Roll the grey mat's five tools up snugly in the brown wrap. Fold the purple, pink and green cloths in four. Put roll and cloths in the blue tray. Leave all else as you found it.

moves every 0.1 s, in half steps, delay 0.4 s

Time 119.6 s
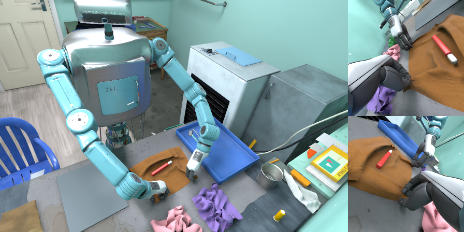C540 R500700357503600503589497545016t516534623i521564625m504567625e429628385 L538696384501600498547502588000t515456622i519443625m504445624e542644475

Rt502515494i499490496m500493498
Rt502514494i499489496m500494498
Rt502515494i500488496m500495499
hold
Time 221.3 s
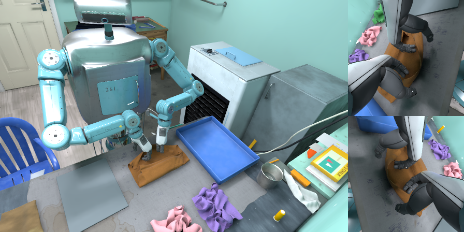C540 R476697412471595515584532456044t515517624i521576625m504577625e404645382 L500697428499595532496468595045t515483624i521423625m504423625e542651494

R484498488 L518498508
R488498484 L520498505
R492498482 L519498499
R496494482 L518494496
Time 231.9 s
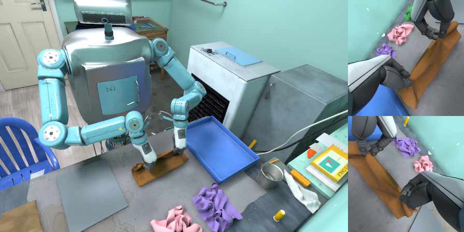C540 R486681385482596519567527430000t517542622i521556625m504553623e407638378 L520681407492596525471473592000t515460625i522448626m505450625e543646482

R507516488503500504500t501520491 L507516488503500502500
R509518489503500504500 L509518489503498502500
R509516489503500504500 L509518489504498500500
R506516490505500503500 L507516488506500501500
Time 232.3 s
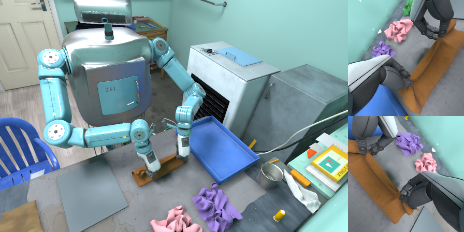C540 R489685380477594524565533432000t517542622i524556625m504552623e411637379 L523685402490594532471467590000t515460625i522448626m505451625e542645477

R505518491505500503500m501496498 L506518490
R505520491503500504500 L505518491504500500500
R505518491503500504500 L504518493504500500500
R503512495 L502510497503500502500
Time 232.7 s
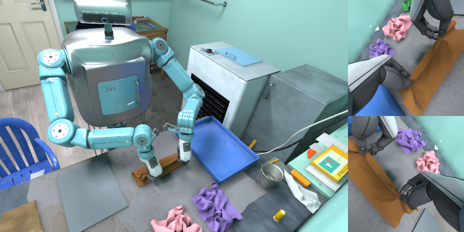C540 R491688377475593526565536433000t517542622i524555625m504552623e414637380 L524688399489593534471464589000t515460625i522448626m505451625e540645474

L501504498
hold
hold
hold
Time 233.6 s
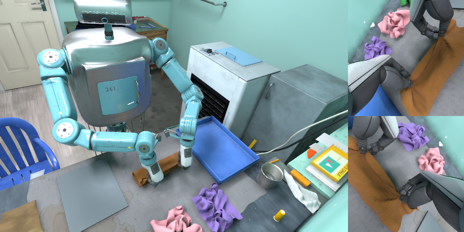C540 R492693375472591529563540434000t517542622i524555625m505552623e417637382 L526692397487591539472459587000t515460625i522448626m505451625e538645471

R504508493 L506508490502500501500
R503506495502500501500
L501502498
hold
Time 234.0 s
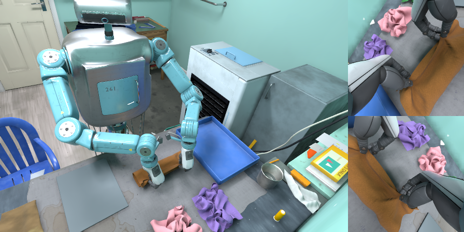C540 R493694374471590531563543435000t517542622i524555625m505552623e419636383 L527694395486590541469457585000t515460625i522448626m505451625e537644468

hold
hold
R505500496498500499500 L502502497498500499500t503472487i497521491
R511502492497500498500t500512495i496489496m500499500 L504504493497500498500t502479491i498515493m499504497
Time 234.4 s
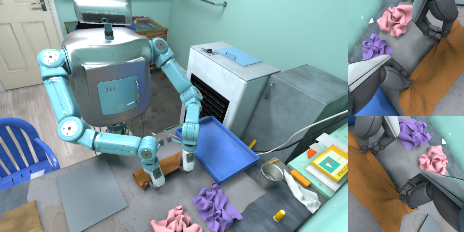C540 R494695372469590532562544435000t517542622i524555625m505552623e421636383 L527695394485590541470456584000t515460625i522448626m505451625e536644467

R511502492496500495500t498498500i496500499m499506501 L504504493494500499500t500495497i499501498m499495500
R508502493494500494500t498493502i498503500m499507502 L503504490492500498500t500498499i499499499m499496501
R507502492492500491500t499486502i499510500m499512502 L503502490489500496500t501504499i500490500m500490501
R507502492492500491500t499483501i500513500m500512501 L502500492489500496500t501512500i500486499m500486501
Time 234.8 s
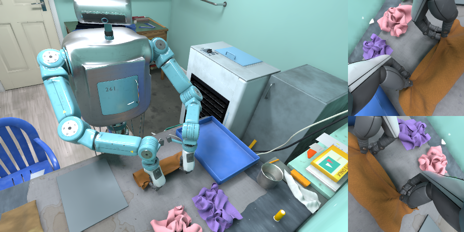C540 R494695372470590531562543435000t517542622i524555625m505552623e421636383 L528695393486590541469457585000t515460625i522448626m505451625e536644467

R503502495494500494500t500489500i500509500m500508500 L503500495492500498500t501517499i500483498m500485500
Rt500496500 Lt500511500i500491499m500491500
Lt500504500i500498500m500497500
R500500500 Li500502501
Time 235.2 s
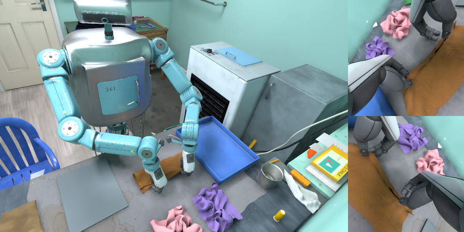C540 R496695370475593526565536433014t515533624i521562625m504562625e421636384 L529696391488593534468463588005t515463624i521442626m504443625e536645468

R500498500t500497500i500503500m500503500 L500498500498500499500t500503500i500498501m500496500
R497490501496498495500t500491500i500508500m500509500 L501490503495500497500t500508500i500492500m500491500
R493480501493496492500 L502480505490502497500i500492500
R489474499492496491500 L503472506489504496500e521494523
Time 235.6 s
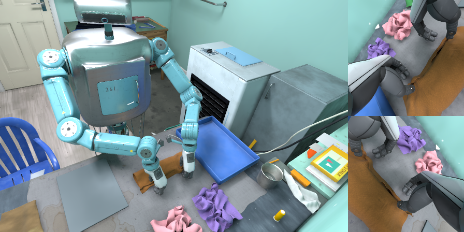C540 R497696370476594525565534432027t515525624i521568625m504568625e420637383 L529696391488594532468466588029t515475624i521431625m504432625e537645469

R488472498490494490500 L503472506487506495500
R484470496486492488500e457496478 L504470509482508495500
R479468493486490485500e451494477 L503468511480510495500
R475466488486488483500 L506470515478514494500
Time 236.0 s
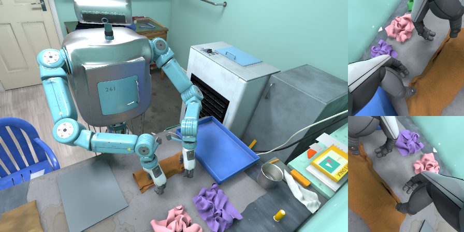C540 R496693370479596521568530432043t515518624i521575625m504576625e417637382 L529693391490596528469471590043t515482624i521424625m504424625e538646471

R473470487486486483500 L506474515478516494500
R476476486489486487500 L504482514482514495500
R481484489492488489500 L503488511488510498500
R489492491
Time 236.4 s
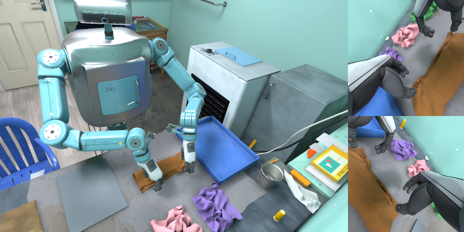C540 R493686368488599510574516435045t515517624i521576625m504577625e408637378 L530686393495599515474484595045t515483624i521424625m504423625e542645478

R497498496498498499500
L500500500500500500500
hold
R497500501 L496500500t500503500i500497500m500498500
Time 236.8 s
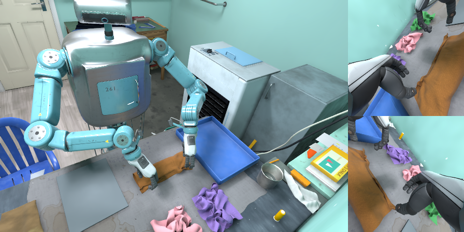C540 R488682365496600503580504440045t515517624i521576625m504577625e397637375 L531683395499600504482496598045t515483624i521424625m504423625e546645486

R488496498499500497500 L477502503500492500500t500509500i500491500m500492500
R474494492497502496500 L458502506498484499500t500514500i500486500m500487500
R462490490497502494500 L441500508498478499500t500517500i500484500m500484500
R456488489495502493500 L433502508498474499500t500517500i500483500m500483500
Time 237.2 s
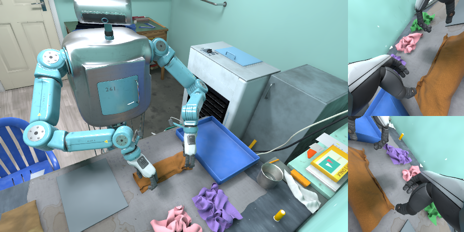C540 R488682365497600502581504441045t515517624i521576625m504577625e397636375 L531683395499600503482497598045t515483624i521423625m504423625e546645487

R451486486495502493500 L432504507498474499500t500512500i500491501m500488500
R444484485496502495500 L431506505498474499500i500495500
R440482485496502495500 L432508503498476499500
R435480484496502495500e429480499 L436512500498478499500
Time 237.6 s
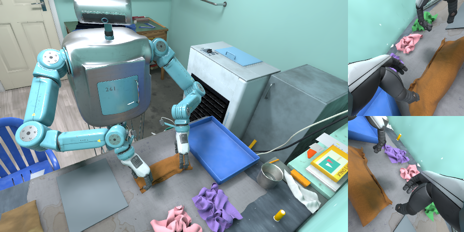C540 R482680363500600500580499440045t515517624i521576625m504577625e391637374 L522683396499600502470498595077t515499624i521406626m504407626e543648486

R435482484497502496500e428476501 L446514495498484499500
R435482484499502497500e432474503 L455516491500490500500
R444482485 L467518489500494500500
R452484487 L478520490
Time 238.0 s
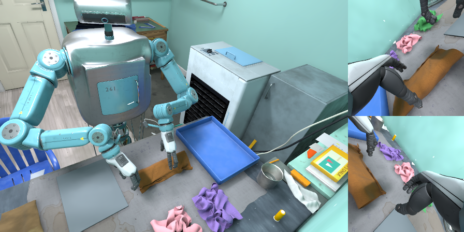C540 R471676360505600496579494439045t515517624i521576625m504577625e377635373 L507685397500600501453499588095t515508624i521398626m504398626e534655480

R458486488500500500500 L485526489
R462488490 L490530490
R476492493 L493528492
R489498499 L498522495
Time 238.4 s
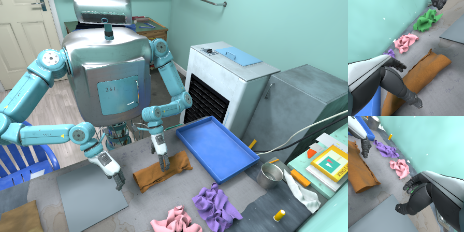C540 R458673357507600495578491439045t515517624i521576625m504577625e363630374 L499688395500600500447500585095t515508624i521398626m504398626e526659476

L503518495
L505516496
L504512493
L505510491
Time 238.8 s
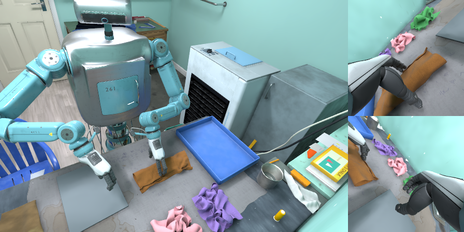C540 R451670355507600495579491439045t515517624i521576625m504577625e356627375 L497694393500600500447500585095t515508624i521398626m504398626e523660475

L505508491e505494496
L507510492
L508510493
L507508492
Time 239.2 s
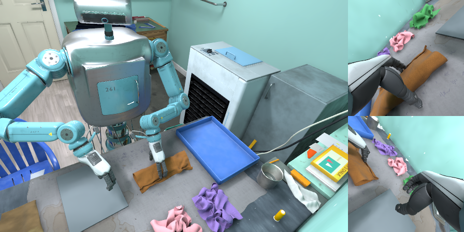C540 R451671355507600495579491439045t515517624i521576625m504577625e355627376 L497697392500600500447500585095t515508624i521398626m504398626e522661475

L508504493
L513502498
L521502507
L526500515
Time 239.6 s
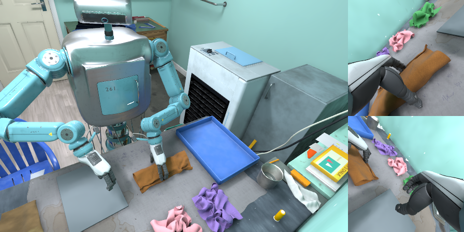C540 R451671355507600495579492439045t515517624i521576625m504577625e355626376 L499699391500600500447500585095t515508624i521398626m504398626e523660475

L530500519
L532500520
L532500520
L532500520
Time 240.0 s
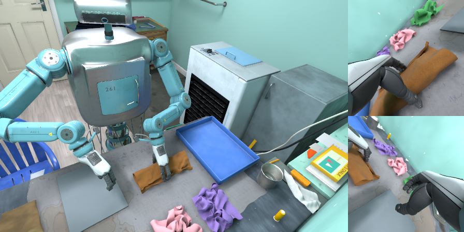C540 R451671355507600495579492439045t515517624i521576625m504577625e355626376 L502699390500600500447500585095t515508624i521398626m504398626e524659476

L530500519
L529500518
L518500513
hold
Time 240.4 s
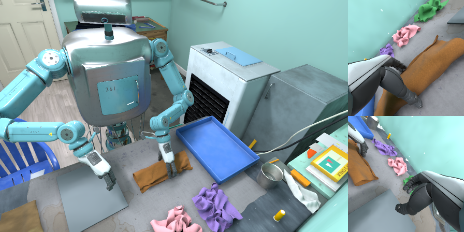C540 R451671355507600495579491439045t515517624i521576625m504577625e355626376 L509699395500600500447500585095t515508624i521398626m504398626e528659481

hold
hold
L497490498
L493480496
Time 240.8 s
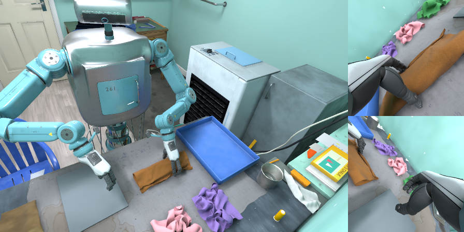C540 R451671355507600495579492439045t515517624i521576625m504577625e355626376 L514699398500600500447500585095t515508624i521398626m504398626e532658486

L489476496e503494486
L482480495
L473484494
L465486492
L462490490
